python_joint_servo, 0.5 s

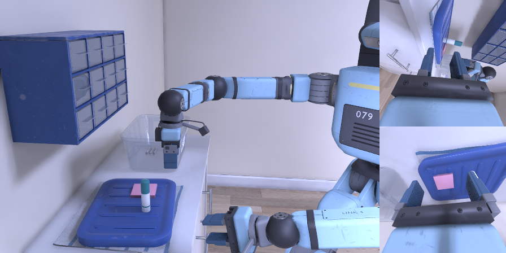R joints 89 44 -84 76 88 -94 71, 714 -370 150, 1 0 -100, 62 78 0, 94. L joints 77 10 -96 63 -12 6 0, 783 -108 66, 48 -84 -24, 7 -23 97, 37. Torso joints 181. Camera 1261 407 557, -59 -74 -31, -78 62 0
right.servo_j([1.550, 0.772, -1.474, 1.333, 1.532, -1.644, 1.234])
right.gripper.move(0.094)
left.servo_j([1.343, 0.180, -1.678, 1.095, -0.217, 0.106, 0.003])
left.gripper.move(0.037)
torso.move(0.181)

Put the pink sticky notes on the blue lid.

right.servo_j([1.554, 0.799, -1.450, 1.506, 1.554, -1.677, 1.382])
